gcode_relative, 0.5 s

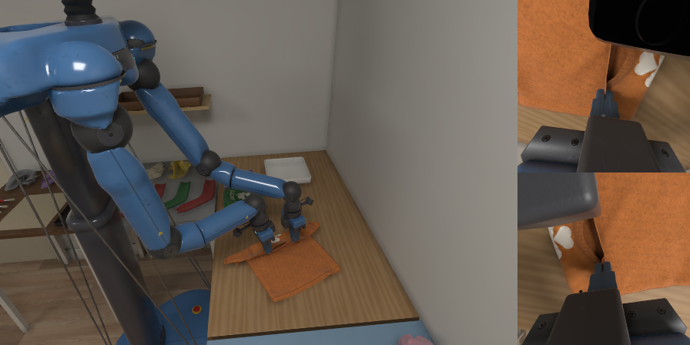R 438 -24 48, 17 2 -98, 30 -95 3, 2. L 553 16 48, 8 0 -100, -31 95 -3, 2. Camera 326 -835 895, 10 84 -53, 99 -14 -5

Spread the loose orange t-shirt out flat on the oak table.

T1 G91 G1 X-4.6 Y14.4 Z18.2 A1.8 B-1.1 C0.0 S0.0
T2 G91 G1 X-4.3 Y14.7 Z19.2 A-1.0 B0.3 C0.0 S0.0
